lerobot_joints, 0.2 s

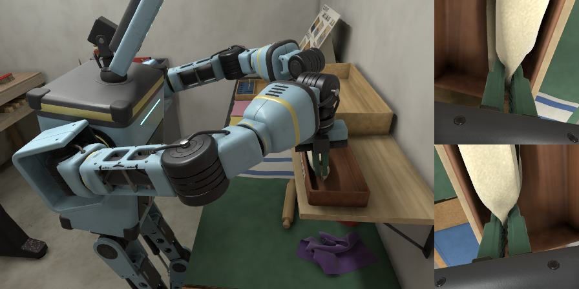R joints 114 23 -90 71 94 -94 -41, 574 -144 393, 14 0 -99, 99 -2 14, 5. L joints 114 6 -90 58 94 -94 -40, 575 36 395, 14 0 -99, -99 4 -14, 7. Torso joints 506. Base. Camera 437 -743 833, -16 84 -52, 99 13 -8
{"right_j1.pos": 114.3, "right_j2.pos": 22.6, "right_j3.pos": -90.0, "right_j4.pos": 70.7, "right_j5.pos": 94.3, "right_j6.pos": -94.1, "right_j7.pos": -40.8, "right_grip.pos": 5, "left_j1.pos": 114.2, "left_j2.pos": 6.3, "left_j3.pos": -89.6, "left_j4.pos": 58.3, "left_j5.pos": 94.2, "left_j6.pos": -94.0, "left_j7.pos": -40.1, "left_grip.pos": 6, "t1.pos": 506.1, "forward.pos": 0.0, "left.pos": 0.0, "turn_left.pos": 0.0}

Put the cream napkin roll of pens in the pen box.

{"right_j1.pos": 113.5, "right_j2.pos": 22.5, "right_j3.pos": -90.1, "right_j4.pos": 70.4, "right_j5.pos": 93.8, "right_j6.pos": -93.5, "right_j7.pos": -41.0, "right_grip.pos": 4, "left_j1.pos": 113.4, "left_j2.pos": 6.0, "left_j3.pos": -89.7, "left_j4.pos": 57.3, "left_j5.pos": 93.7, "left_j6.pos": -93.4, "left_j7.pos": -40.7, "left_grip.pos": 5, "t1.pos": 506.2, "forward.pos": 0.0, "left.pos": -0.1, "turn_left.pos": 0.0}
